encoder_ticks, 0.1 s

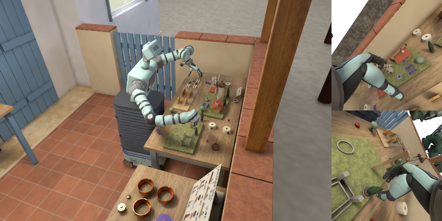R joints 60 61 -24 71 141 -112 -49, 579 -326 99, 17 4 -98, -17 99 1, 36, tips 13 15 104, 21 64 105, 6 64 105. L joints 109 54 -55 117 121 -128 129, 487 69 291, 0 0 -100, -100 0 0, 81, tips 13 10 103, 18 -89 104, 3 -90 105. Torso joints 161. Base. Camera 797 -1606 1231, -26 75 -60, 95 30 -4
2729,2747,1777,2861,3652,770,1489,36,13,15,104,21,64,105,6,64,105,3285,2662,1420,3374,3429,586,3511,81,13,10,103,18,-89,104,3,-90,105,161,0,0,2048

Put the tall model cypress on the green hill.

2741,2773,1783,2962,3616,841,1619,37,13,15,104,20,64,105,6,64,105,3286,2663,1421,3373,3429,586,3510,81,13,10,103,18,-89,104,3,-90,105,160,0,0,2048
